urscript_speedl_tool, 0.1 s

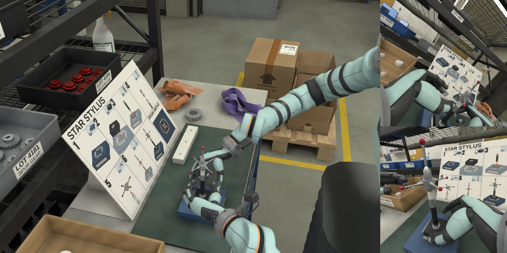R 26 708 697, -20 67 -72, -96 0 28, 37, tips 13 5 105, 13 73 106, 5 37 62. L 19 626 618, 2 15 99, 100 -1 -2, 28, tips 13 -19 104, 18 -59 105, 4 -59 105. Base. Camera 1649, -1 59 81, 100 2 0

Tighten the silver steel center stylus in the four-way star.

speedl(in_tool([0.000, 0.000, 0.000, 0.00, 0.00, 0.00]), a=5) # right
rq_move(138) # right
set_thumb([0.000, 0.000, 0.000]) # right
set_index([0.000, 0.000, 0.000]) # right
set_middle([0.000, 0.000, 0.000]) # right
speedl(in_tool([0.102, 0.024, -0.022, 0.38, -0.35, -0.05]), a=5) # left
rq_move(167) # left
set_thumb([0.000, 0.000, 0.000]) # left
set_index([0.000, 0.000, 0.000]) # left
set_middle([0.000, 0.000, 0.000]) # left
set_base([0.000, 0.000, 0.00])
